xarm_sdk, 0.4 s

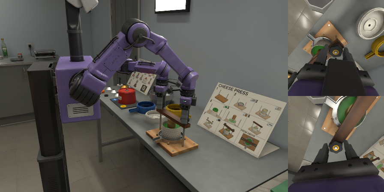R 528 -215 178, 0 0 -100, 60 80 0, 50. L 487 -9 176, -1 0 -100, 65 76 0, 50. Base. Camera 43 -1067 620, 29 90 -32, 95 -30 1
right.set_servo_cartesian([528.4, -214.5, 177.8, -179.8, -0.1, 142.9])
right.set_gripper_position(452)
left.set_servo_cartesian([486.5, -9.1, 175.9, -179.8, -0.3, 139.7])
left.set_gripper_position(452)
base.move(0.0, 0.0, 0.0)

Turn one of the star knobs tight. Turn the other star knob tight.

right.set_servo_cartesian([528.3, -214.4, 176.4, -179.7, -0.6, 196.3])
left.set_servo_cartesian([486.0, -8.6, 176.8, -180.4, -0.2, 193.3])
base.move(0.2, 0.0, 0.0)
